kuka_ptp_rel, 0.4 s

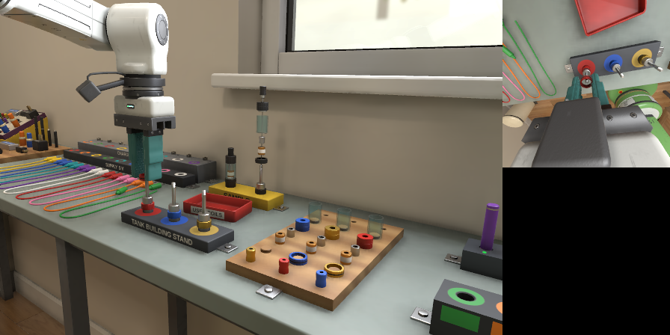R joints -93 62 84 63 -62 -83 26, 648 464 89, -1 0 -100, 7 -100 0, 23. Torso joints 504. Base. Camera 277 -80 246, 74 63 -23, 65 -76 2

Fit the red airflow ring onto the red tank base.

PTP_REL {A1 0.91, A2 -1.76, A3 0.08, A4 -2.78, A5 1.16, A6 2.22, A7 1.29}
GRIP(19.3)
